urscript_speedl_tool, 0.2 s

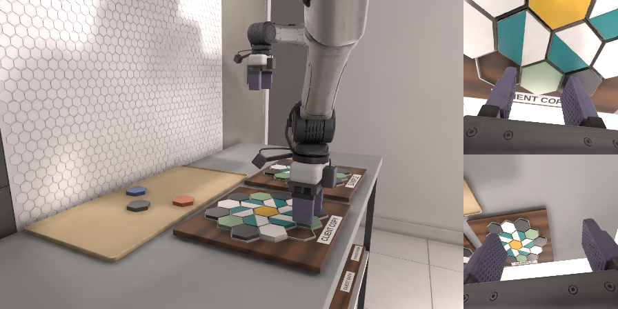R 101 44 1196, 0 100 0, 47 0 88, 94. L 150 264 624, 0 100 0, 47 0 88, 57. Base. Camera 309, 0 23 97, 100 0 0

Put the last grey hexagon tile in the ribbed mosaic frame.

speedl(in_tool([0.000, 0.000, 0.000, 0.00, 0.00, 0.00]), a=5) # right
rq_move(0) # right
speedl(in_tool([0.092, -0.016, -0.042, 0.00, 0.00, 0.00]), a=5) # left
rq_move(101) # left
set_base([0.000, 0.000, 0.00])
